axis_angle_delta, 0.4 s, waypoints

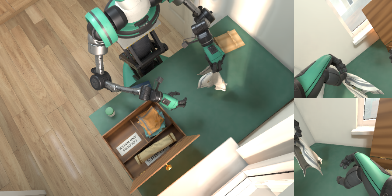R 524 -67 949, -6 70 -71, 100 9 1, 31, tips 16 24 124, 24 70 126, 6 70 126, -10 40 66, -21 39 60. L 542 122 1071, 28 -1 -96, -96 8 -28, 0, tips 16 -43 122, 23 -57 125, 6 -56 124, -10 -43 56, -22 -41 51. Base. Camera 868 -358 2203, -34 11 -93, 58 80 -12

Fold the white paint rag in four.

right position: 0.0 0.0 -0.1; rotation: -0.25 0.50 -0.83 0.2; gripper: 3.1; thumb: 0.0 -0.1 0.0; index: 0.0 0.0 0.0; middle: 0.0 0.0 0.0; ring: 0.0 0.0 0.0; little: 0.0 0.0 0.0
left position: 0.1 0.0 3.9; gripper: 0.0; thumb: 0.1 -1.0 -0.4; index: -0.1 0.6 -0.2; middle: 0.0 0.5 -0.2; ring: 0.0 0.0 0.0; little: 0.0 0.0 0.0
base: 0.0 0.0 0.0
